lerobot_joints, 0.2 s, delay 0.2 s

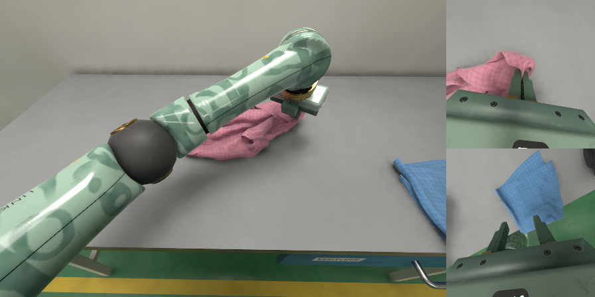R joints 164 86 -104 112 -145 162 -22, 432 -448 326, 9 2 -100, -35 -94 -5, 50. L joints 101 -19 -61 53 74 -95 -123, 671 -193 188, 43 -32 -85, -59 -81 1, 2. Torso joints 98. Base. Head 0 48. Camera 269 0 487, 67 0 -74, 0 -100 0
{"right_j1.pos": 163.8, "right_j2.pos": 86.1, "right_j3.pos": -103.8, "right_j4.pos": 112.2, "right_j5.pos": -145.3, "right_j6.pos": 161.9, "right_j7.pos": -21.5, "right_grip.pos": 45, "left_j1.pos": 100.8, "left_j2.pos": -19.3, "left_j3.pos": -61.3, "left_j4.pos": 53.3, "left_j5.pos": 74.0, "left_j6.pos": -95.2, "left_j7.pos": -123.4, "left_grip.pos": 2, "t1.pos": 98.2, "forward.pos": 0.0, "left.pos": 0.0, "turn_left.pos": 0.0, "pan.pos": 0.2, "tilt.pos": 47.6}

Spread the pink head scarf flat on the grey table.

{"right_j1.pos": 163.8, "right_j2.pos": 86.1, "right_j3.pos": -103.8, "right_j4.pos": 112.2, "right_j5.pos": -145.3, "right_j6.pos": 161.9, "right_j7.pos": -21.5, "right_grip.pos": 45, "left_j1.pos": 100.8, "left_j2.pos": -19.3, "left_j3.pos": -61.2, "left_j4.pos": 53.3, "left_j5.pos": 74.1, "left_j6.pos": -95.2, "left_j7.pos": -123.4, "left_grip.pos": 12, "t1.pos": 98.2, "forward.pos": 0.0, "left.pos": 0.1, "turn_left.pos": 0.0, "pan.pos": 0.1, "tilt.pos": 48.0}
